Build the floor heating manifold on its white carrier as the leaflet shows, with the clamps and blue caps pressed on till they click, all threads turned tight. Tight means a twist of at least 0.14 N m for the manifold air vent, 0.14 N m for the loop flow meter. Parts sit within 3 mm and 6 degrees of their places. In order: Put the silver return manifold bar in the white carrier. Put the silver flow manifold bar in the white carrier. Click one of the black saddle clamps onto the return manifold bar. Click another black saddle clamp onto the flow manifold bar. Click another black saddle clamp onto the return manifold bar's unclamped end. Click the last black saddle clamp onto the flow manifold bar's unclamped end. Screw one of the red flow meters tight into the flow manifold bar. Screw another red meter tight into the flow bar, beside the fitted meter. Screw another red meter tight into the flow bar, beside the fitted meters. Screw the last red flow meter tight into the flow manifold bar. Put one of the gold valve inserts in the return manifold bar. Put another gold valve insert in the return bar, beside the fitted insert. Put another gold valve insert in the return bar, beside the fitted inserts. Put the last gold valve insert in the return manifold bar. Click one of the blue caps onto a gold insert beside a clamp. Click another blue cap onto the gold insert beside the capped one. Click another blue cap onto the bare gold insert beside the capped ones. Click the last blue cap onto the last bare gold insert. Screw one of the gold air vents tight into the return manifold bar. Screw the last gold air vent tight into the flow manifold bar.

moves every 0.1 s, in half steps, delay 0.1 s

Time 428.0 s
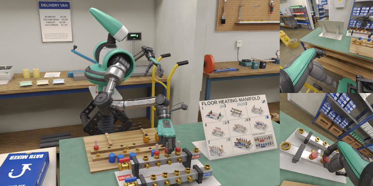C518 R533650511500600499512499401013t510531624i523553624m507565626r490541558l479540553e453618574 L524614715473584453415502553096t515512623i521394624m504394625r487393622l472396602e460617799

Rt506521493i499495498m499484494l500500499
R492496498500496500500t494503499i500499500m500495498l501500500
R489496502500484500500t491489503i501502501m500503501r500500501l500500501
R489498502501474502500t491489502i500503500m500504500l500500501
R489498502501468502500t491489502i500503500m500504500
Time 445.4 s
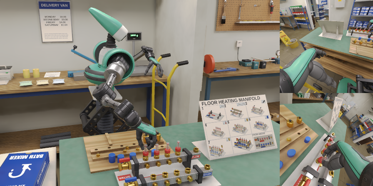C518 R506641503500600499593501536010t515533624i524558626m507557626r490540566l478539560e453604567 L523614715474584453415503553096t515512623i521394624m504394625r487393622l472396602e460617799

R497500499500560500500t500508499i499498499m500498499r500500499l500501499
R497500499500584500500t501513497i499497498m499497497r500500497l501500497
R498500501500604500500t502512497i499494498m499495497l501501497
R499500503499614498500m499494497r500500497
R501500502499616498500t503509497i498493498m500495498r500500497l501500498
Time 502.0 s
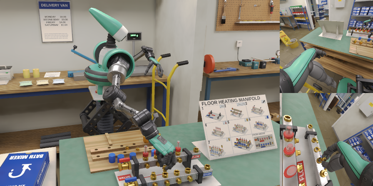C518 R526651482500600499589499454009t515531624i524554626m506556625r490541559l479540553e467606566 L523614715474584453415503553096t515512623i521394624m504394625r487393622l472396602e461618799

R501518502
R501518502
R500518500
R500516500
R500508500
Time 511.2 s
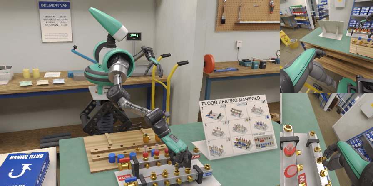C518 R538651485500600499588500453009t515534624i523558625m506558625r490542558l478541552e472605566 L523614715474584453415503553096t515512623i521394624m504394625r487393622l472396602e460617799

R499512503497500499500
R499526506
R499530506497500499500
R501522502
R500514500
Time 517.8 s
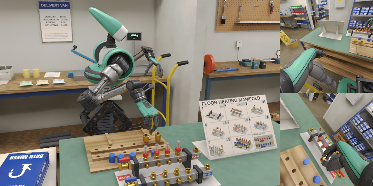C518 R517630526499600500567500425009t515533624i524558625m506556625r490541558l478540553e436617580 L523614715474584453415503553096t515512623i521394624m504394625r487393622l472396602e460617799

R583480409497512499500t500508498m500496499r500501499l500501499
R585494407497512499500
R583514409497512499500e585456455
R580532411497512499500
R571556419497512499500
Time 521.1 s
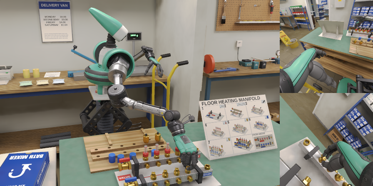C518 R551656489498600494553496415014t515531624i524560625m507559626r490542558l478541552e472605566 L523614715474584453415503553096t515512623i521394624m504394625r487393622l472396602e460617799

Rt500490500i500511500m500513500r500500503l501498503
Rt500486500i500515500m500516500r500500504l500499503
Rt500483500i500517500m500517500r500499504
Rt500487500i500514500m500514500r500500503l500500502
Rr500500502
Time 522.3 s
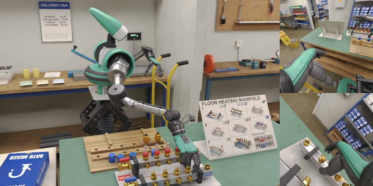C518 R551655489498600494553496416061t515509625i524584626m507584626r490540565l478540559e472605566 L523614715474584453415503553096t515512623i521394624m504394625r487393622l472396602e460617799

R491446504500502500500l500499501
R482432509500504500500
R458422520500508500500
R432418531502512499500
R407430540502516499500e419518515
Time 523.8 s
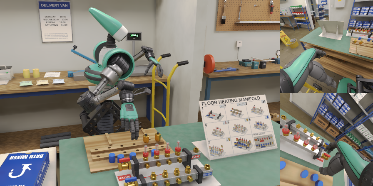C518 R489633518500600497518497402061t515509625i524584626m507585626r490540566l478539560e427624594 L523614715474584453415503553096t515512623i521394624m504394625r487393622l472396602e460617799

R403568545503518501500
R427576534503512501500e493540594
R452576522503508501500e525554577
R479562512e542552552
R493544504e540540531
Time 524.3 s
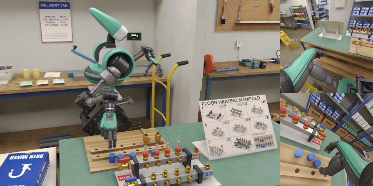C518 R466652528500600499504499400061t515509625i524584626m507585626r490540566l478539560e423636621 L523614715474584453415503553096t515512623i521394624m504394625r487393622l472396602e460617799

R500524500e530528516
R500510500e521518506
Re511508502
hold
hold
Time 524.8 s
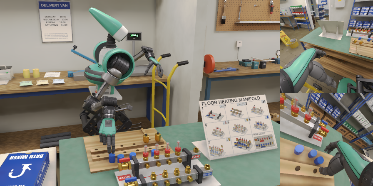C518 R466657528500600499504499400061t515509625i524584626m507585626r490540566l478539560e428640623 L523614715474584453415503553096t515512623i521394624m504394625r487393622l472396602e460617799

hold
R500514500t500502500i500498500m500497500e516514506
R501530497t500505500i500495500m500495500e533524514
R501538497m500495500e542528520
R502538499t500504500i500495500m500494500e542524520
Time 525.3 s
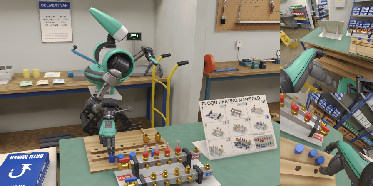C518 R466661528500600499504499400055t515512625i524581626m507581626r490540566l478539560e433643625 L523614715474584453415503553096t515512623i521394624m504394625r487393622l472396602e460617799

R500534500t500504500i500495500m500494500e535522520
R498526501t500504500i500495500m500494500e526516514
R498514501t500504500i500495500m500494500
Rt500504500i500494500m500494500
R500500500t500504500i500494500m500494500
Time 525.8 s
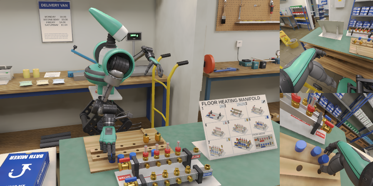C518 R466667528500600499504499400042t515517625i524574626m507573626r490540566l478539560e439647628 L523614715474584453415503553096t515512623i521394624m504394625r487393622l472396602e460617799

Rt500505500i500494500m500494500
Rt500505500i500494500m500494500
Rt500505500i500494500m500494500
Rt500505500i500494500m500494500
Rt500500499i500496500m500499499
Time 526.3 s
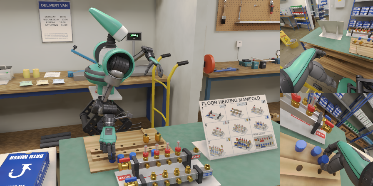C518 R466667528500600499504499400027t515522625i524565626m507564626r490540566l478539560e439647628 L523614715474584453415503553096t515512623i521394624m504394625r487393622l472396602e460617799

Rt500507498i499497499m499497498r500500499l501500499
Rt501514497i499496498m499495497r500500497l501500497
R500496500t501516497i499495498m500494498
R500482500t501512498i499496498m500495498r500500497l501500497e516506494
R503460498i499495499m500494498r500500497l501501497e532510486
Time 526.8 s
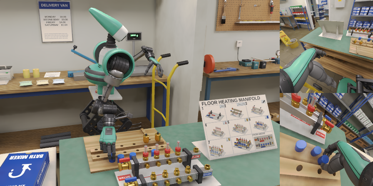C518 R466667528500600499504499400025t515524624i524564625m506564626r490540563l479539557e440647628 L523614715474584453415503553096t515512623i521394624m504394625r487393622l472396602e460617799

R509436492500496500500r500500497e546512467
R516418484500490500500r500500497l500500498e533502445
R529410468500480500500t501512497i499494498r500500497l500500498
R544408451500472500500t501513497m500493497l500500498
R559420434500462500500r500501498l500501498e499456386
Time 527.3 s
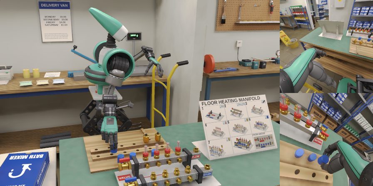C518 R471648523500600499514499401025t515524624i524564626m506563626r491540559l479540553e446646612 L523614715473584453415503553096t515512623i521394624m504394625r487393622l472396602e460617799

R572436424500454500500i499494498e500446387
R579454416500450500500t501514497i499493498r499501499l500501499
R584468413500448500500t501515496m499492497r499501499l500501499
R586484412499446498500
R584498410499444498500r500501499l500501499
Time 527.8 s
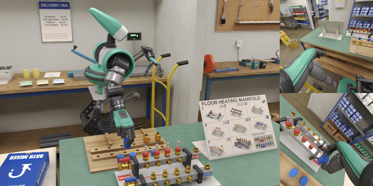C518 R490634503499600500554500416025t515524624i524564625m506563625r490541557l478541551e450630584 L523614715474584453415503553096t515512623i521394624m504394625r487393622l472396602e460617799

R583512411497446499500t501515497r500501499
R579522414497450499500
R567534427497458499500
R552540444496468498500
R528540467496480498500
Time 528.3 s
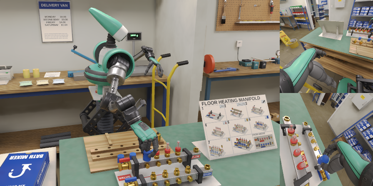C518 R510639482499600500585501447025t515524624i524564625m506563625r490542556l478542551e466611568 L523614715474584453415503553096t515512623i521394624m504394625r487393622l472396602e460617799

R513534484497490499500
R503522493
R501510497
hold
hold
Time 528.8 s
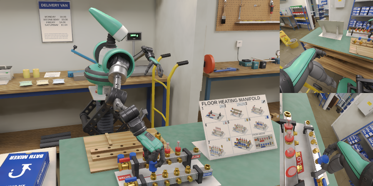C518 R513645478499600499588500453025t515524624i524564625m506563625r490542556l478542551e469608567 L523614715474584453415503553096t515512623i521394624m504394625r487393622l472396602e460617799

hold
R501514497501500497500t501524493i498488496m500489495l500500501
R502528496t503534487i497483494m500484493r500501500
R502530496t503535487
R502526499t503535486i498482493m499482492
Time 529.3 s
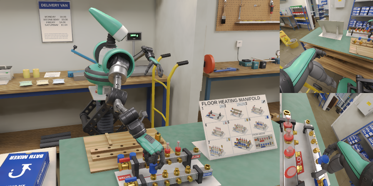C518 R513649478501600499588499453023t515525624i523564625m506563625r490543556l478542551e470608567 L523614715474584453415503553096t515512623i521394624m504394625r487393622l472396602e460617799

R502522499l501500499
R500520500
R500518500
R500520500
R500518500
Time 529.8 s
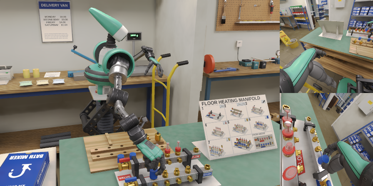C518 R514655478501600499588499453023t514526624i525563625m506563626r490543556l478542551e471609567 L523614715474584453415503553096t515512623i521394624m504394625r487393622l472396602e460617799

R500518500
R499518498502500499500
R499516498t506535487i496483494
hold
hold
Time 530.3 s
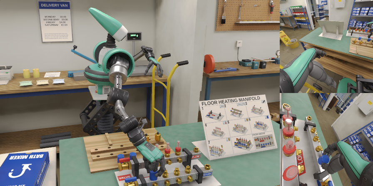C518 R514655478502600499588498453023t514525624i525562625m506562625r490543556l478542551e471608567 L523614716474584453415503553096t515512623i521394624m504394625r487393622l472396602e460617799

R499510498
R499506498
R499502498
R499498498
R499496498
hold
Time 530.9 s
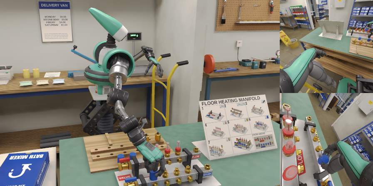C518 R514655478501600500588499453023t514525624i525563625m506563625r490543556l478542551e471609567 L523614715474584453415503553096t515512623i521394624m504394625r487393622l472396602e460617799

R500496500
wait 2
R500498500t504528491i497486495m500487494
R500500500t501510498i499495499m500495498
Rt500499500i500501500m500501500
Rt500499500i500501500
R499488498t500499500i500502500m500502500
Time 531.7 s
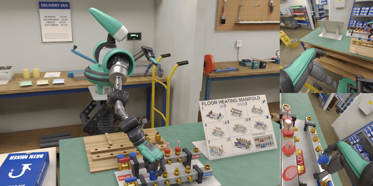C518 R514655478501600500588499453027t514523624i525564626m506564626r490543556l478542551e471609567 L523614715474584453415503553096t515512623i521394624m504394625r487393622l472396602e460617799

R497472499t500499500i500502500m500502500
R498450501t500496500i500506500m500507500r500499501l500499501
R496438508t501492500i500511500m500511500r500498504
R478428529t501488500i499515500m500515500l500499504
R457428555i499513500m500513500r500499507l500499503
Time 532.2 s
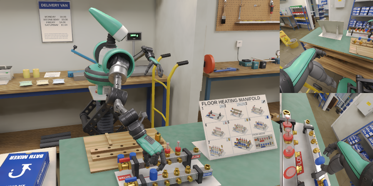C518 R513644479501600499588499453042t515517625i525573626m506574626r490541558l478541552e467610568 L523614715474584453415503553096t515512623i521394624m504394625r487393622l472396602e460617799

R438438577l501498506
R427452592r500500504l501499504
R421470601501500502500r500500502l501499504
R420486604r500500502l500500502
R422508602
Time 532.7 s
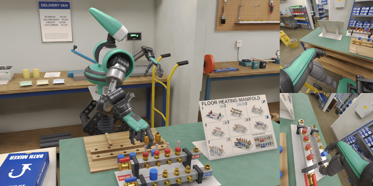C518 R496631500501600498588498453060t515509624i524584626m506584626r490541565l479539558e450626581 L523614715473584453415503553096t515512623i521394624m504394625r487393622l472396602e460617799

R422530600
R432558589
R443580574
R462588552
R479584530
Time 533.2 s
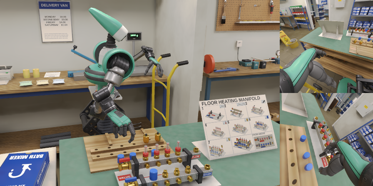C518 R478644523501600498588499452060t515509624i524584626m506584626r490541566l479539559e441640603 L523614715474584453415503553096t515512623i521394624m504394625r487393622l472396602e460617799

R492566513
R496546505501500502500
R498524501
R500508500
hold
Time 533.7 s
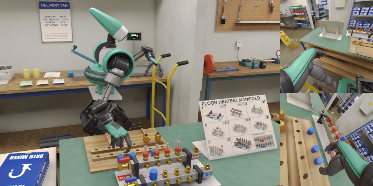C518 R476656525500600499588500453060t515509624i524584626m506584626r490541566l479539559e441643609 L523614715474584453415503553096t515512623i521394624m504394625r487393622l472396602e460617799

R500500500
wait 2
Re490496499
Re465484502
Re443470502
Re436462502
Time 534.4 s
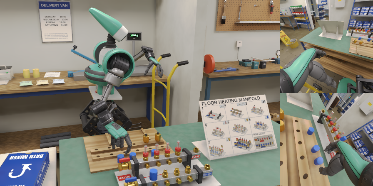C518 R477657525500600499588500453060t515509624i524584626m506584626r490541566l479539559e435640609 L523614715473584453415503553096t515512623i521394624m504394625r487393622l472396602e460617799

Re438458500
Re441456498
Re458466499
hold
hold
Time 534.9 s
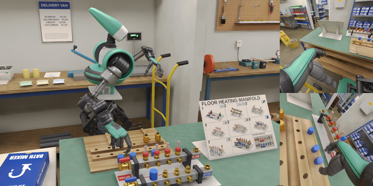C518 R477657525500600499588500453060t515509624i524584626m506584626r490541566l479539559e423631609 L523614715473584453415503553096t515512623i521394624m504394625r487393622l472396602e460617799

hold
R500514500t500501500i500499500m500498500
R500530500t500505500i500495500m500495500
R500540500m500495500
R500538500t500505500i500495500m500494500
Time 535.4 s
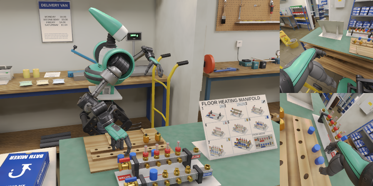C518 R477661525500600499588500453055t515511624i524581626m506581626r490541566l479539559e424632610 L523614715474584453415503553096t515512623i521394624m504394625r487393622l472396602e460617799

R501534502t500504500i500495500m500494500
R500526500t500504500i500495500m500494500
R500514500t500504500i500494500m500494500
Rt500504500i500494500m500494500
Rt500504500i500494500m500494500
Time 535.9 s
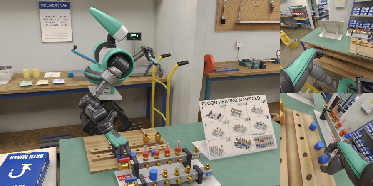C518 R477667525500600499588499453041t515517624i524574626m506573626r490541566l479539559e425634611 L523614715474584453415503553096t515512623i521394624m504394625r487393622l472396602e460617799

Rt500504500i500494500m500494500
Rt499504500i500494500m500494500
Rt499505500i500494500m500494500
Rt500505500i500494500m500494500
Rt500503499i500498499m500498498
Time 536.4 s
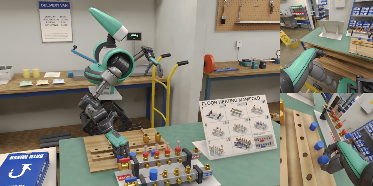C518 R477667525500600499588499453027t515522625i524565626m506564626r490541566l479539559e425634611 L523614715474584453415503553096t515512623i521394624m504394625r487393622l472396602e460617799

R500498500t501509498i499496498m500496497r500500498l500500499
R500482500t501515497i499494498m500494497r500500497l501500497
R500462500t502516496i499493498
R502438499m500493498r500500497l501501497
R506418494i499492498r500500497l501500498
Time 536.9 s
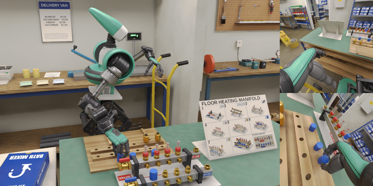C518 R477662525500600499588500453025t515524624i524564626m506563625r490541563l479539557e423632610 L523614715474584453415503553096t515512623i521394624m504394625r487393622l472396602e460617799

R518400483500504500500m500492497l500500498
R532392472502506499500t501515497r500500497l500500498
R549394455500508500500
R562404445500508500500r500500497l500501498
R572418435500510500500
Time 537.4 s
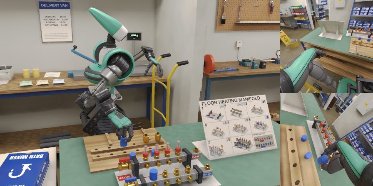C518 R485636518500600499586499449025t516524624i524564626m506563625r490540559l479540553e426622592 L523614715474584453415503553096t515512623i521394624m504394625r487393622l472396602e460617799

R579432428500512500500
R588448422500514500500r499501498l500501499
R592466417498516501500
R595490415497516499500
R593516416497514499500r500502499l500501499
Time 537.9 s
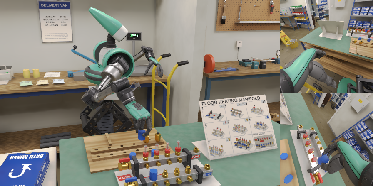C518 R507622499500600500580500439025t516524624i524564626m506563625r490541557l478541551e444609572 L523614715474584453415503553096t515512623i521394624m504394625r487393622l472396602e460617799

R583546426497512499500
R569570437497512499500
R545582456
R526578473497506499500
R509564489
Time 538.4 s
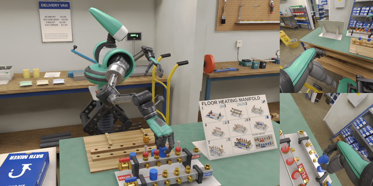C518 R524637483500600501574501433025t516524624i524564626m506563625r490543556l478542551e461605566 L523614715474584453415503553096t515512623i521394624m504394625r487393622l472396602e460617799

R504544495
R499526498
R500510500
hold
hold
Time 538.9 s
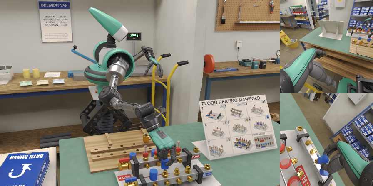C518 R525645482500600500573500432025t516524624i524564626m506563625r490543556l478542551e461607567 L523614715474584453415503553096t515512623i521394624m504394625r487393622l472396602e460617799

R501516497499500498500t501519496i498490497m500491497
R502530496501500497500t502529490i497484494m499486494r500500501l500500501
R501534497502500496500t503535487i497482493m499484492
R501526497t503536486i496480493m499482492
R500524500r500500499l501500500
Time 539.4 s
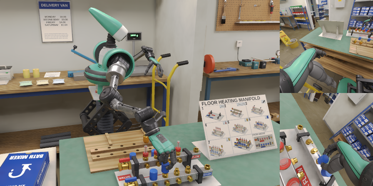C518 R526650481502600500573499432023t516525624i525563625m506562625r490543557l478542551e463609568 L523614715474584453415503553096t515512623i521394624m504394625r487393622l472396602e460617799

R500520500
R500520500
R500520500
R500518500
R497520499
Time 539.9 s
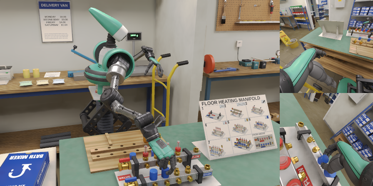C518 R526655481502600500573498432023t515525624i523564626m506562626r490543556l478542551e464610568 L523614715474584453415503553096t515512623i521394624m504394625r487393622l472396602e460617799

R497520499
hold
hold
R499512498
R499506498
R499500498
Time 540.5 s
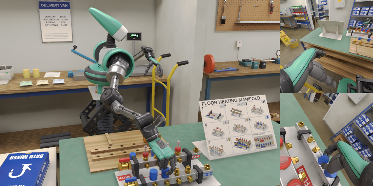C518 R526655481502600500573498432023t515524624i523563626m506562626r490543556l478542551e464611568 L523614716474584453415503553096t515512623i521394624m504394625r487393622l472396602e460617799

R499496498
R499494498
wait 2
R500496500t501519495i499490497m499491497
R500498500t499500500i500499500m500499500
R498500501t500499500i500501500m500501500
R498500501t500499500i499502500m500502500
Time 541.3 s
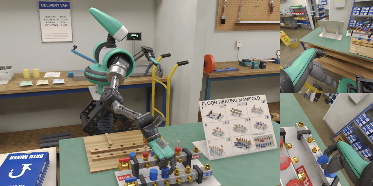C518 R526655481502600500573498432026t515522625i523564626m506562626r490543556l478542551e463610568 L523614715474584453415503553096t515512623i521394624m504394625r487393622l472396602e460617799

R498488501t500499499i499502499m500502499
R498470501t500498499i500502499m500502499
R496450505t500494499i500508499m500510499r500500503l500498502e484484494
R492438513t500491500i501513500m500514500r500499504l500499502
R476426533t500488500i501516500m500517500r500497505l501498506
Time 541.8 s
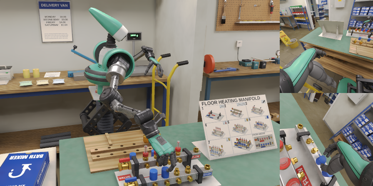C518 R525648482502600500573498432037t515518624i523571625m506570625r490542558l478541552e460608567 L523614715473584453415503553096t515512623i521394624m504394625r487393622l472396602e460617799

R460420555t500492501m500512500r500498505l500500504
R444430578t500496500r500500504l500499502
R434444592501500502500m500502500r500501503l500500502
R426466602r500500502
R424488606501498502500r500500502
